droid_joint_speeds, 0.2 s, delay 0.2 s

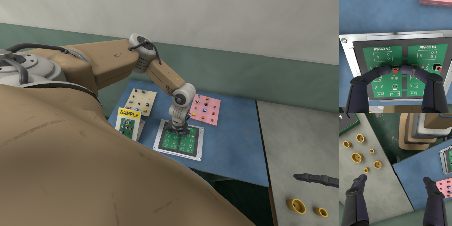R joints 129 42 -124 128 -68 18 81, 315 -290 277, 0 0 -100, 0 100 0, 126, tips 0 -74 146, 0 74 147. L joints 72 20 -114 100 -62 -23 -75, 289 176 13, 0 -1 -100, 46 -89 1, 16, tips 0 17 129, 0 -16 130. Torso joints 598. Base. Head 40 59. Camera 69 43 652, 39 33 -86, 64 -77 0

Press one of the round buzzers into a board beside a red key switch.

[0.00, 0.00, 0.00, 0.00, 0.00, 0.00, 0.00, 0.00, 0.000, 0.000, 0.000, 0.000, 0.000, 0.000, 0.18, 0.06, 0.09, 0.31, -0.22, 0.05, 0.25, 0.86, 0.000, 0.000, 0.000, 0.000, 0.000, 0.000, 0.000, 0.000, 0.000, 0.00, 0.00, 0.00]
